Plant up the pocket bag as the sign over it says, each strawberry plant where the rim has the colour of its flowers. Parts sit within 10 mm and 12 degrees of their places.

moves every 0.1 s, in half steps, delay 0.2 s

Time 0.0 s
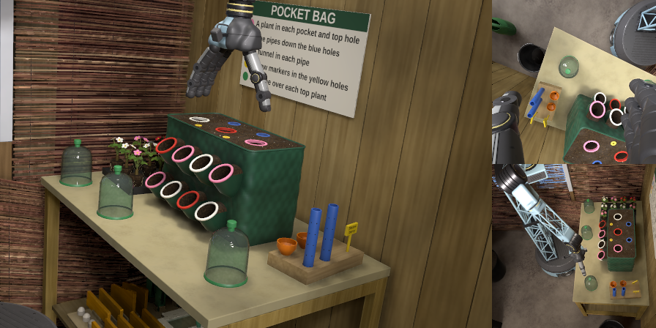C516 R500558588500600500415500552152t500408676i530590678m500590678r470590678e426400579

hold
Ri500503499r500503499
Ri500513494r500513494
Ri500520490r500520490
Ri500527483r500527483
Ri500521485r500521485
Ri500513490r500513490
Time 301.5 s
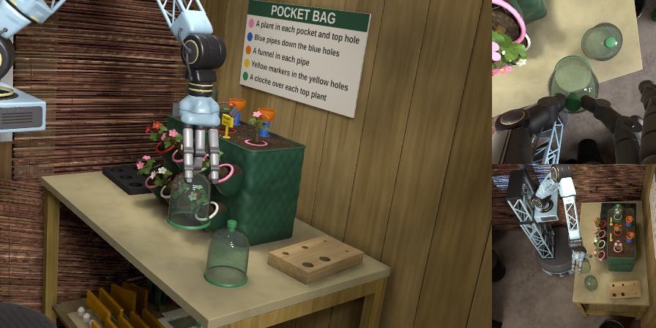C516 R483603604500600500526500404018t500477675i530601674m500519678r470602674e414462660

R572392517500496500500i500497501e495498513
R570392523500496500500i500496501
R565392533500496500500
R559394544502496501500
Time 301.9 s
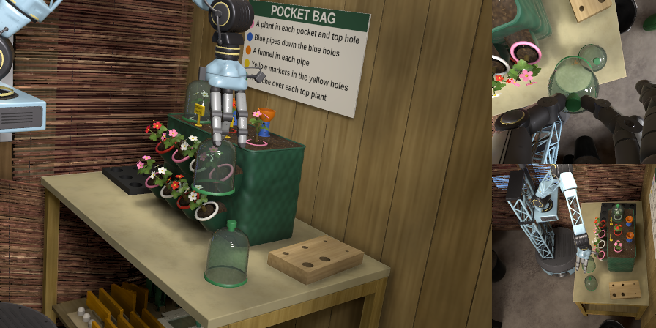C516 R495583606500600500528500404018t500477675i530598675m500519678r470602674e411459663

R548400562502496501500
R541404576500496500500
R533410588500496500500
R528412595500494500500
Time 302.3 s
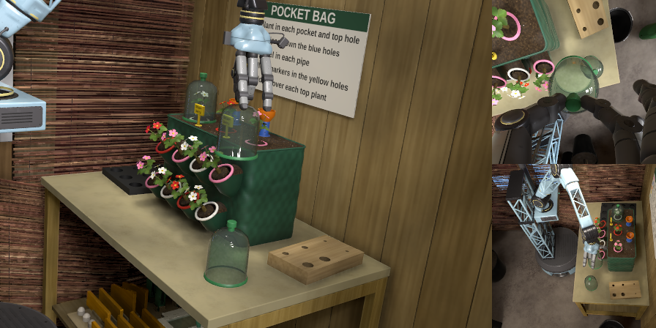C516 R507561615499600500531500405018t500477675i530595676m500519678r470602674e409459665

R525420598
R525428604502496501500
R526446613502494501500
R527464616
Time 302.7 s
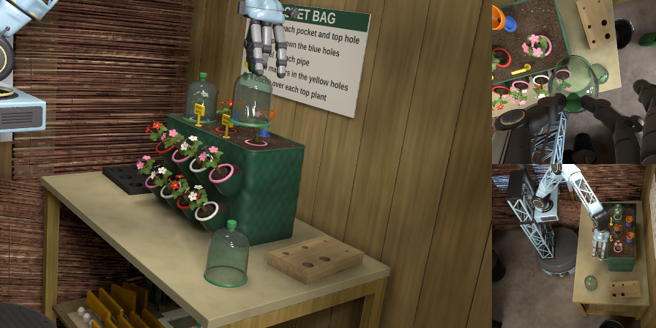C516 R515542636500600499534500406018t500477675i530594676m500519678r470602674e406457671

R524484606500496500500
R520496588e509518535
R514500562502498501500e508516526
R509502539502498501500
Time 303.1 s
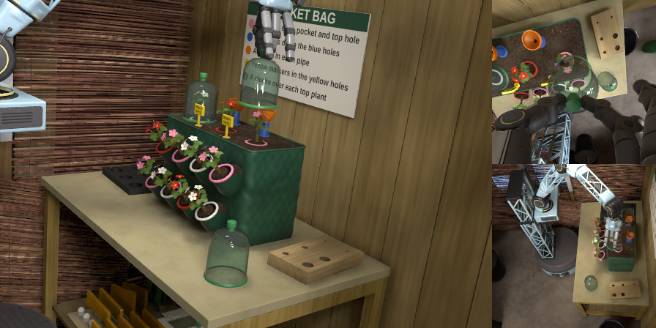C516 R520535658499600499537500407018t500477675i530595676m500519678r470602674e406459677

R504502518
hold
R500498500
hold
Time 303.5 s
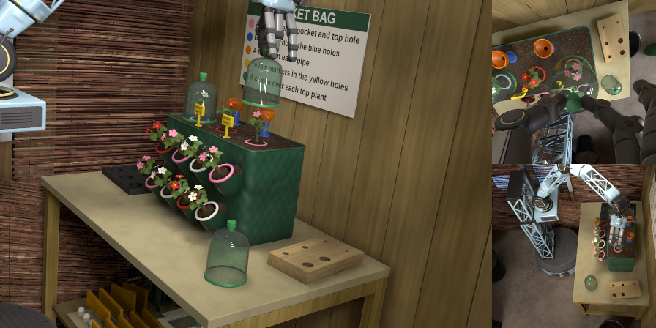C516 R522536665499600500538500407018t500477675i530595676m500519678r470602674e408462681

R500500500
R498508499
R498518499
R498524499
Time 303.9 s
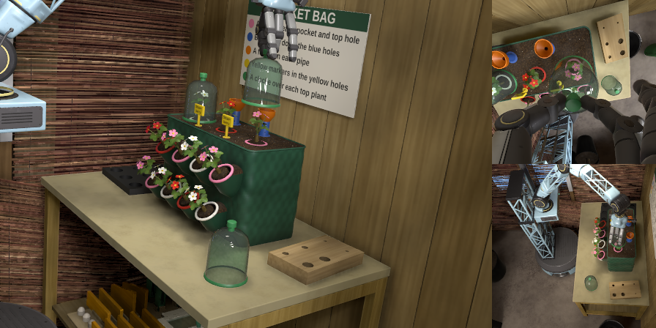C516 R522536665499600500538500407018t500477675i530595676m500519678r470602674e408462681

R500528500
R500532500
R500538500
R498546499
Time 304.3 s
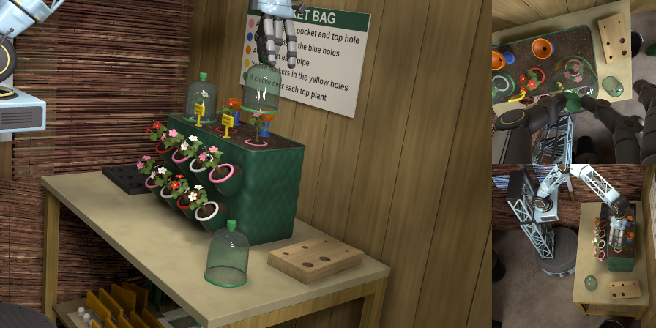C516 R522541665499600500538500407018t500477675i530595676m500519678r470602674e408462682

R500552500
R498558499
R500558500
R499556502501500498500
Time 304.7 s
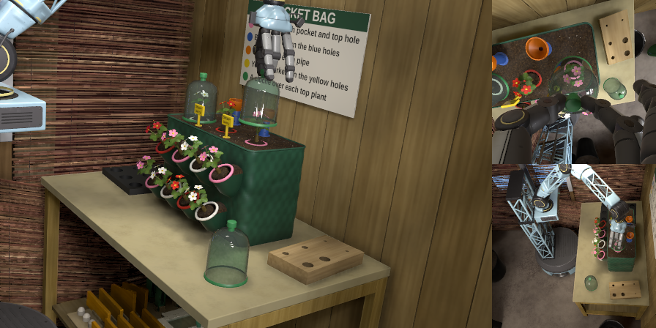C516 R522551665499600500538500407018t500477675i530595676m500519678r470602674e409464683

R499550502
R500538500
R501526498
R498512499
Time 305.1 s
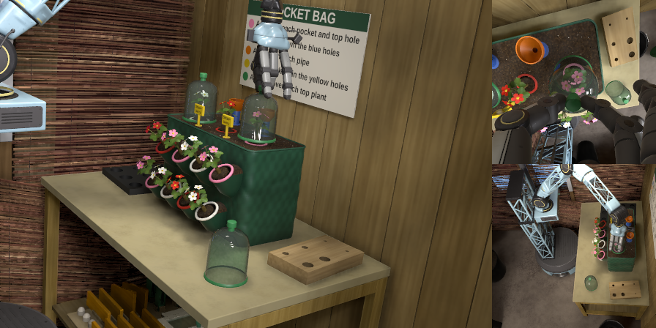C516 R522562665500600500538501407018t500477675i530595676m500519678r470602674e411465684

R498504499
hold
hold
Rt500509497m500486495r500505497
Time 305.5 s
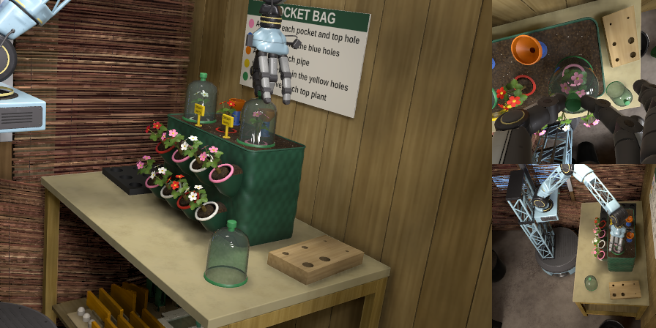C516 R522565665500600500538500407018t500477675i530595676m500519678r470602674e411466684

Rt500503499m500495498r500502499
Rt500499500m500501500r500501500
Rr500499500
Rt500499500
Rt500499500m500501500r500497502
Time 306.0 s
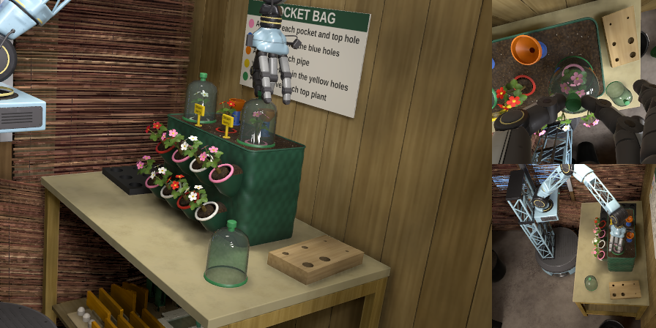C516 R522565665500600500538500407021t500476676i530595676m500520678r470602674e411466684

Rt500497500i500506498m500504500r500501500
Rt500494500i500513494m500506500r500510494
Rt500495500i500517491r500511493
Rt500498500i500516490r500515489
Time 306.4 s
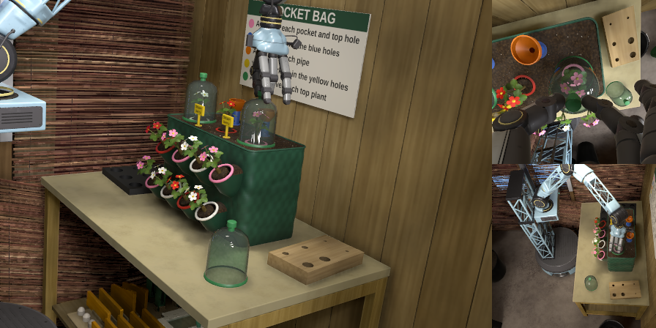C516 R522565665500600500538500407025t500474676i530598674m500523678r470602674e411466684

R500498500t500499500i500515489m500502500r500509493
R500484500t500496500i500512491m500505500r500505496
R500468500r500505496
R497454497i500504496
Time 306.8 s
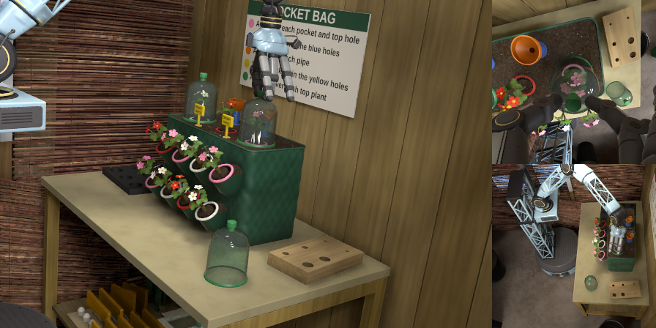C516 R522564665500600500538500407033t500470676i530618662m500527678r470614666e411466684

R491454488t500498500r500505496
R482470466r500505496
R472494441r500505496
R468528417r500505496e493488478
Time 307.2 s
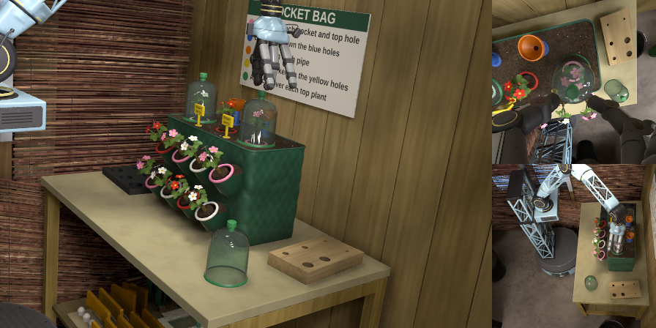C516 R521556664500600500538500407041t500467676i530624658m500531678r470616664e409464683

R472554403i500501500r500505495
R480578400r500505496
R486588402
R488594402
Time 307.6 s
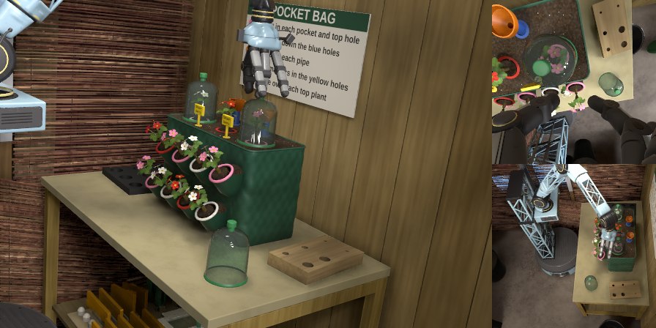C516 R515563647500600501538501407041t500466676i530625656m500531678r470621661e408461678

R491596406r500504496
R495596407r500503497
R495598407r500503497
R494598409
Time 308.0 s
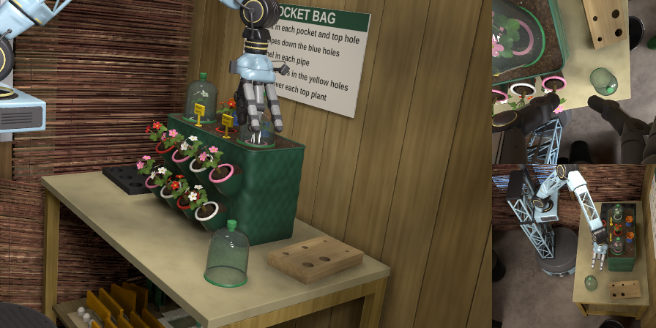C516 R512582627499600501538501407041t500466676i530625657m500531678r470622659e415465672

R492598408
R494596409
R495594411
R496584422
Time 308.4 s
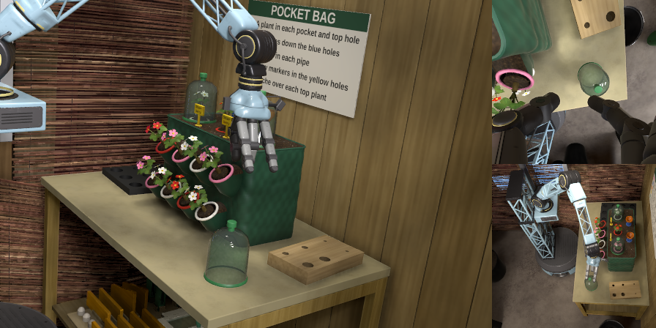C516 R511602608499600501538501407041t500466676i530625657m500531678r470622659e426473663

R495570435
R497548454
R497532471
R498514487
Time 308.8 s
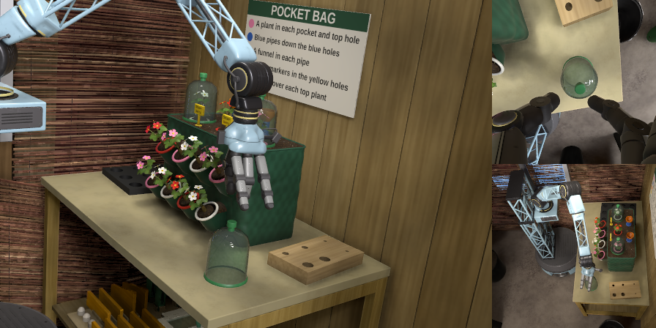C516 R510619593499600501538501407042t500466676i530625657m500531678r470622659e435482652

R498504495498500499500
hold
hold
R500510500e506508506
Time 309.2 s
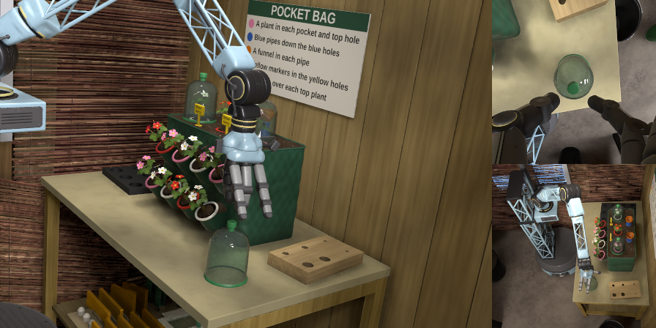C516 R509622590500600500538501407042t500466676i530625657m500531678r470622659e437485649

R500524500
R500540500
R500548500t500502500m500498500r500503497
R498544499t500503499i500499501m500496499r500502498
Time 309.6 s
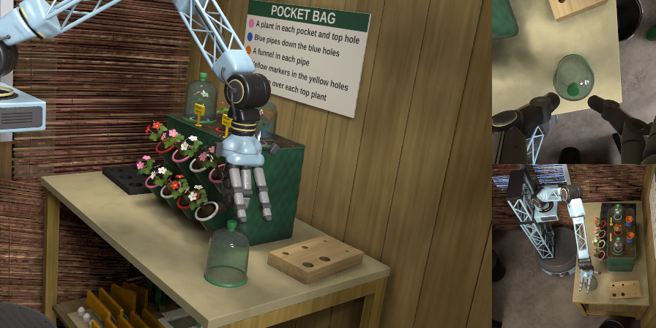C516 R509625591499600500538500407042t500466676i530625657m500531678r470622659e438486650

R499538502t500501500i500499500m500499500r500503497
R500526500r500503497
R500522500t500504499i500499500m500495499r500502498
R500512500t500501500i500504497m500499500r500504497
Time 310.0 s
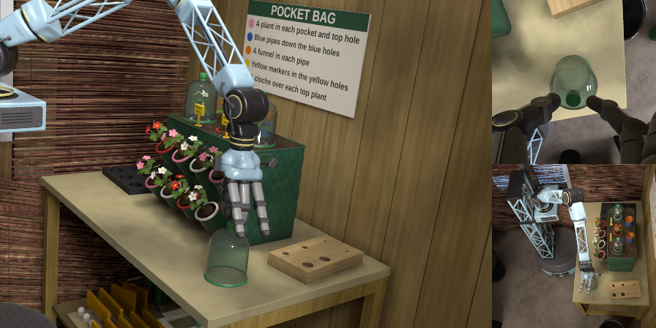C516 R509633591500600500538500407038t500468676i530623659m500529678r470621660e441491649

Rm500499500
Rt500505499i500503497m500493498r500502498
Rt500500501i500504497m500500501r500502498
Rt500503501m500498501r500501499
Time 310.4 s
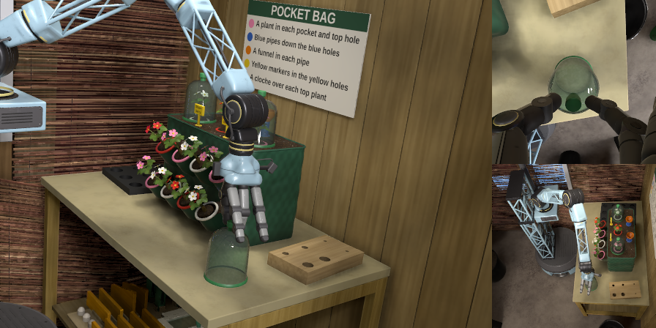C516 R509636591500600500538500407035t500469675i530621660m500527678r470623659e442492649

Rt500503501m500498501
Rt500505500m500495500
Rt500506500m500495500
Rt500505500m500495500
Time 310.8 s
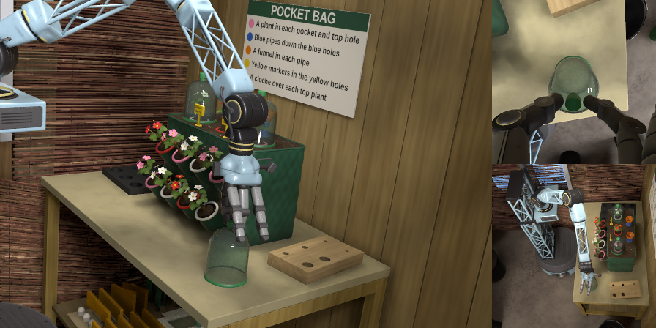C516 R509636590500600500538500407027t500473676i530623659m500523678r470624657e442492649

Rt500502500m500495500
Rt500503499i500501499m500495499r500499501
Rt500508497i500498502m500489495r500494505
Rt500512495i500494505m500482492r500493506
Rt500513495i500491507m500482492r500492506
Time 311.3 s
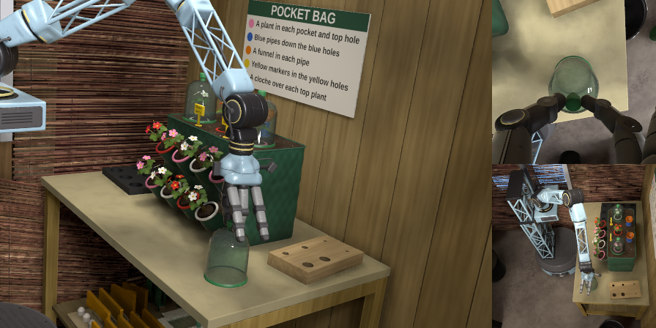C516 R509636590500600500538500407020t500476676i530623659m500519679r470624658e442492649

Ri500491507m500482493r500492506
Ri500494504r500492506
Ri500498502r500492505
Rr500492505
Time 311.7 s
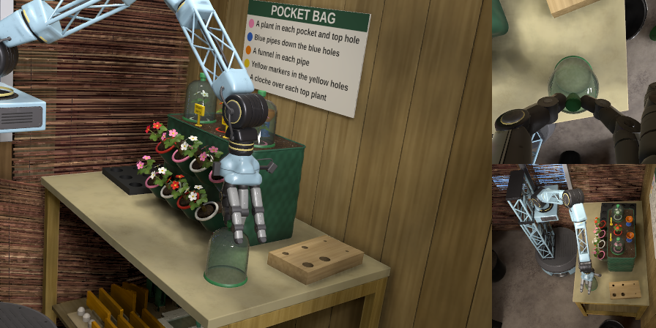C516 R509636590500600500538500407018t500477676i530610669m500519678r470614665e442492649

R500490500i500501499r500492505
R499474502i500499501r500492505
R501446509i500496502r500492504
R502416520500498500500
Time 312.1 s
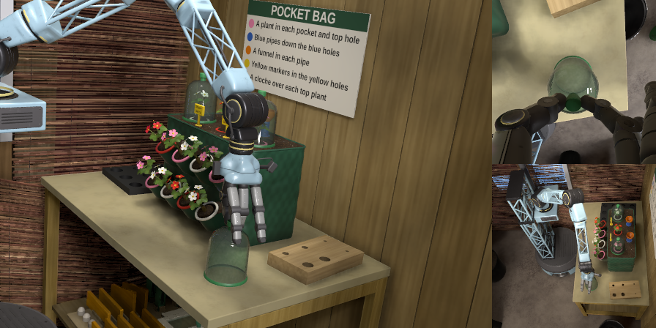C516 R510635590500600500538500407018t500477676i530608670m500519678r470604672e442492649

R506390532500496500500i500498501r500496502
R507376541500494500500i500496502r500496501
R507370545500494500500
R508370549499494502500e449446537
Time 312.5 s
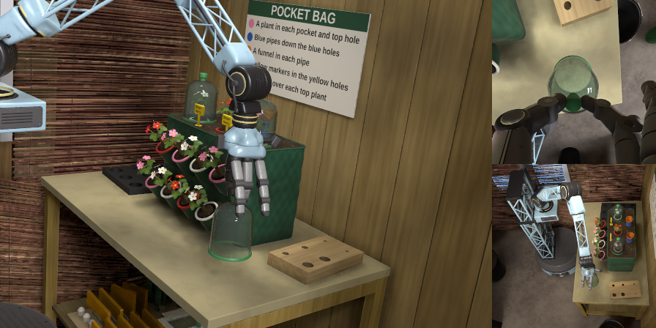C516 R510617595500600500539500408018t500477676i530604672m500519678r470597675e436483652

R507370551501494503500i500496502e449452535
R507372553501494503500
R505372553500494500500
R502372556500494500500
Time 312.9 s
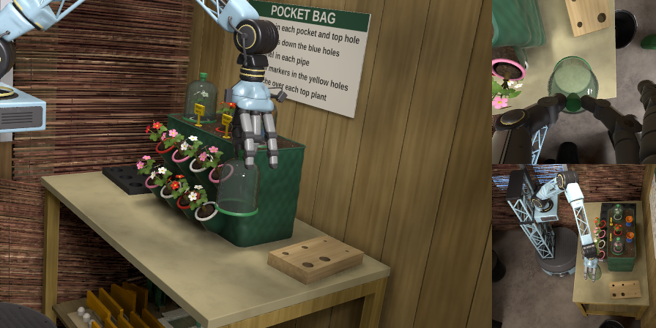C516 R512591605500600500543500410018t500477675i530599675m500519678r470594676e425471659

R493378563499494502500
R482384570501494503500i500498500
R468394580501494503500
R452408587502492501500i500498501
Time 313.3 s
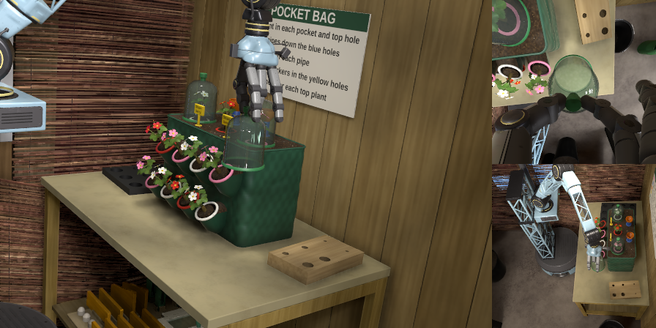C516 R511565617500600499547499412018t500477675i530598675m500519678r470594676e413462664

R441424596500492500500
R433434601499492502500
R434440608499494502500
R443448614501494503500
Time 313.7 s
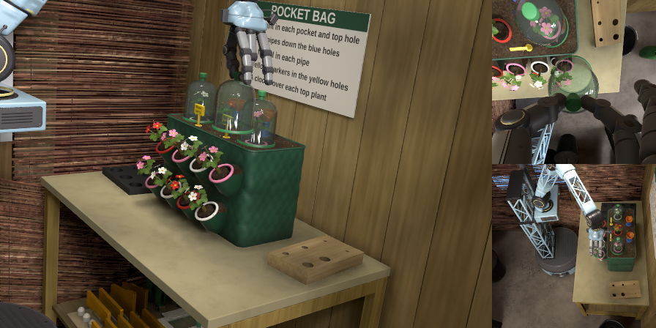C516 R502547635501600500551499414018t500477675i530596676m500519678r470594676e396451668

R459458621501492503500
R480470631501492503500
R501482636501492503500
R518490636499494502500e514518551
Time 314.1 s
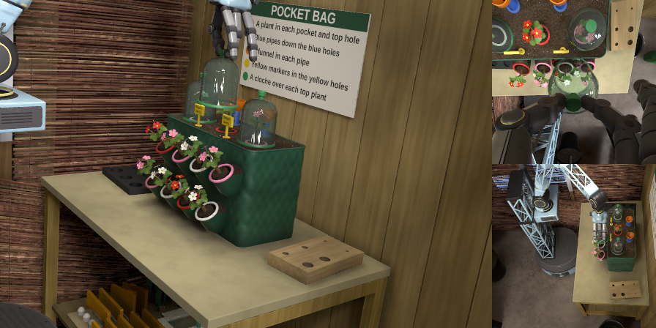C516 R492537658500600500555499417018t500477675i530595676m500519678r470594676e380444670

R528496624500494500500e525524555
R532500609502494501500
R527500581
R519500553502498501500
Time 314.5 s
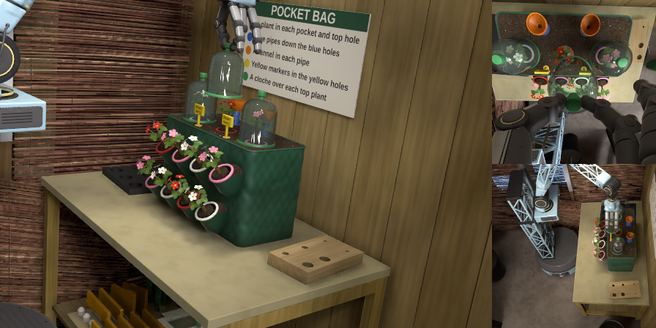C516 R495535682500600499558499419018t500477675i530595676m500519678r470594676e381446679

R510500531
hold
hold
R501500498
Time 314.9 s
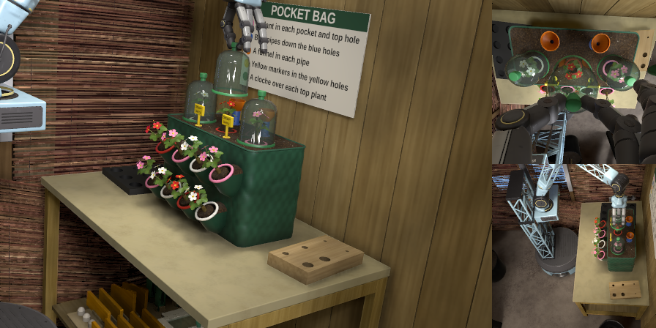C516 R499535695499600499560500420018t500477675i530595676m500519678r470594676e385450685

hold
R500504500
R498514499
R498522499
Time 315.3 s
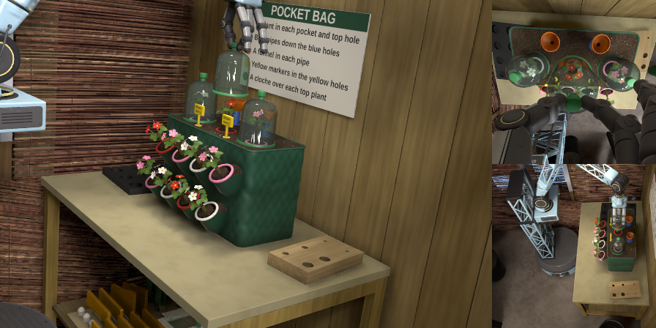C516 R499535695499600500560500420018t500477675i530595676m500519678r470594676e385450685

R497526501
R500528500501498498500
R498534499
R500542500
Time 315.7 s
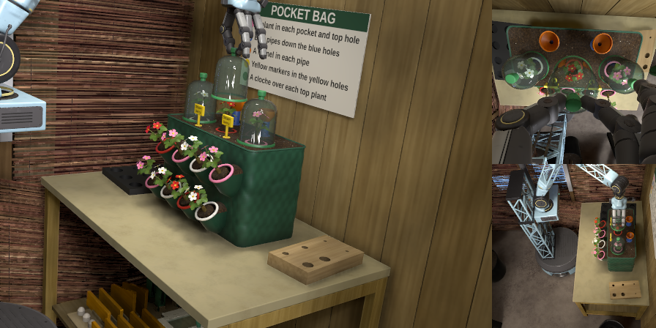C516 R499540695499600500560500420018t500477675i530595676m500519678r470594676e386451685

R500550500
R500556500
R500556500
R500556500
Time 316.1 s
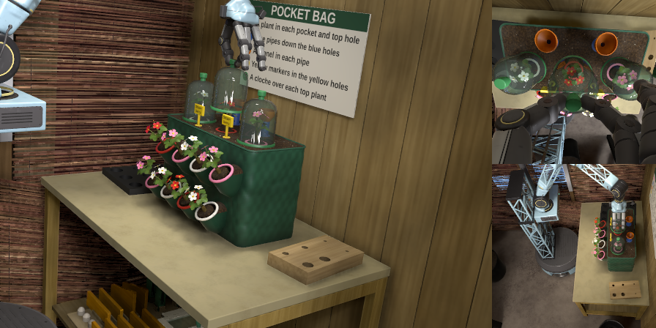C516 R499550695500600500561500421018t500477675i530595676m500519678r470594676e387452687

R500554500
R498546499
R498532499
R500520500
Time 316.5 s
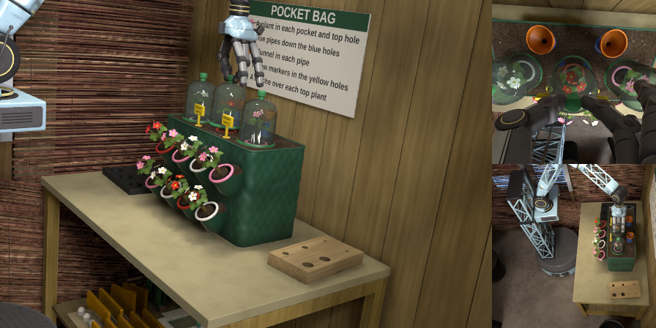C516 R499561695500600500561500421018t500477675i530595676m500519678r470594676e390454689

hold
hold
hold
Rt500509497i500499500m500486495
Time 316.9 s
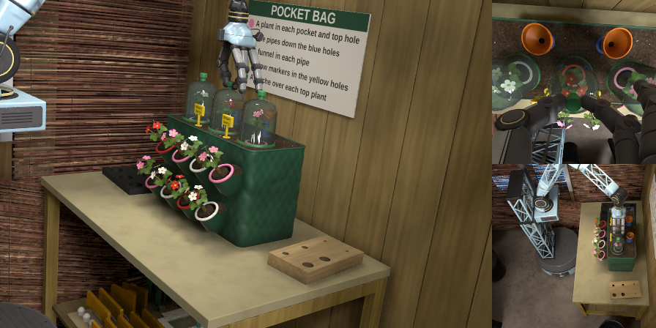C516 R499565695500600500561500421018t500477675i530595676m500519678r470594676e391455689

Rt500503499i500499500m500495498
Rt500499500i500501500m500501500
Ri500501500
Rt500499500
Rt500499500m500501500
Rt500497500i500503498m500504500r500504498
Rt500495500i500512493m500506500r500512494
Ri500517490r500516492
Rt500498500i500519488r500519488
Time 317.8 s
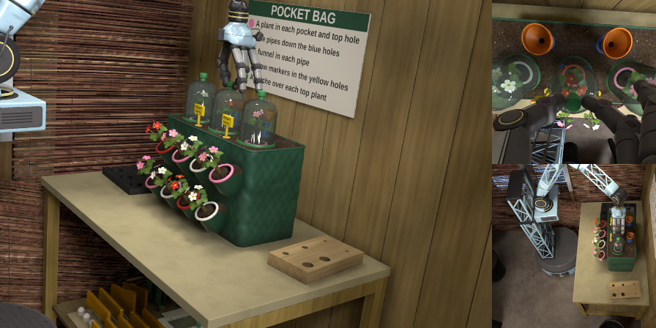C516 R499564695500600500561500421024t500475676i530596676m500522678r470595675e391455689

R500498500t500499500i500516489r500514491
R500486500t500496500i500511491m500504500r500511492
R498470499t500498500i500507494m500502500r500507495
R494454498t500496500m500505500r500506495
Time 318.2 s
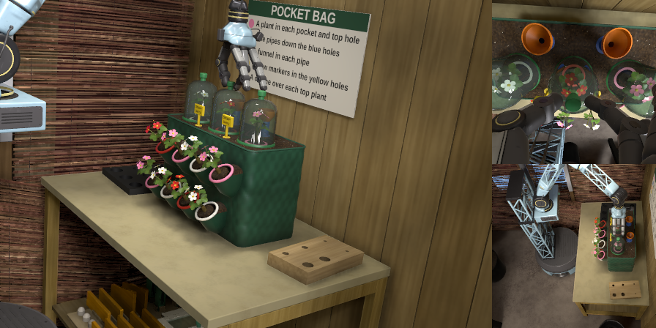C516 R499564695500600500561500421032t500471676i530617663m500526678r470615664e391455689

R487446493t500494500m500507500
R463442485t500490500i500501499m500510500
R437444476t500489500m500511500
R411444469t500488500m500511500
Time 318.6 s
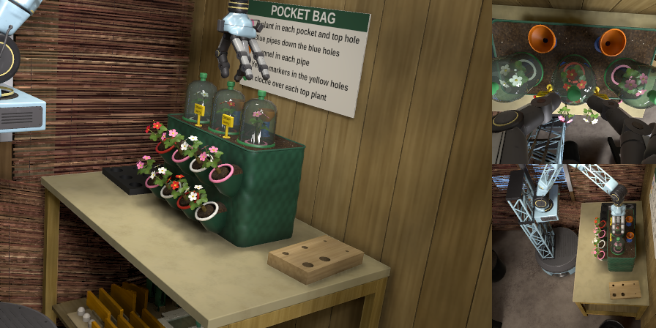C516 R498558695500600500561500421039t500468676i530624658m500530678r470623658e388452687

R402448466t500488500m500511500
R408458466t500488500m500511500
R420466470t500488500m500511500
R442476479t500492500m500507500
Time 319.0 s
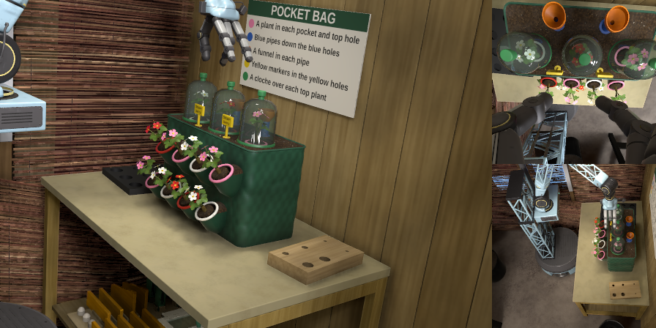C516 R482545689501600500561500421068t500454676i530624657m500545678r470624657e371442676

R462484487
R481492493
hold
hold
